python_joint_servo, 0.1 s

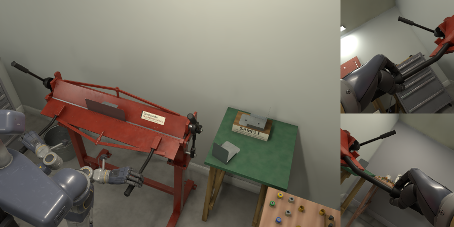R joints -9 -10 -21 116 -100 -99 76, 351 -313 819, 28 -78 -56, 14 -55 83, 20, tips 14 13 124, 20 48 123, 5 50 121, -12 49 119, -28 62 109. L joints 17 -13 -43 116 -103 -95 76, 345 312 819, 27 78 -57, -12 -55 -82, 21, tips 14 -13 125, 20 -48 123, 5 -50 121, -12 -49 120, -28 -63 109. Torso joints 408. Base. Camera -283 -731 1945, 66 29 -69, 41 -91 0
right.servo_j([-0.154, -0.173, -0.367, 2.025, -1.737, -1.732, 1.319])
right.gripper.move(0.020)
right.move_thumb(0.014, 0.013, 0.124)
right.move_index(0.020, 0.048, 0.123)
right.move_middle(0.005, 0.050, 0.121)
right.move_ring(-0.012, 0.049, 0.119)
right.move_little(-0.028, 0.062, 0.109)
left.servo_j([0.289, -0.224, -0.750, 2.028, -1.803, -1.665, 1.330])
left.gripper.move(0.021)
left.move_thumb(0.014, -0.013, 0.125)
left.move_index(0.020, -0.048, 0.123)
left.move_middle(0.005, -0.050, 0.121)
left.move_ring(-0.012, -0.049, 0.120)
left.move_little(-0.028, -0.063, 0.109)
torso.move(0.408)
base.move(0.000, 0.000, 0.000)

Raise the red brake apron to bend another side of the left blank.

right.servo_j([-0.141, -0.183, -0.364, 1.988, -1.648, -1.772, 1.536])
right.gripper.move(0.002)
right.move_thumb(0.015, 0.040, 0.120)
left.servo_j([0.349, -0.255, -0.771, 1.989, -1.736, -1.675, 1.556])
left.gripper.move(0.002)
left.move_thumb(0.015, -0.039, 0.121)
left.move_middle(0.005, -0.050, 0.122)
left.move_little(-0.028, -0.062, 0.109)
torso.move(0.409)
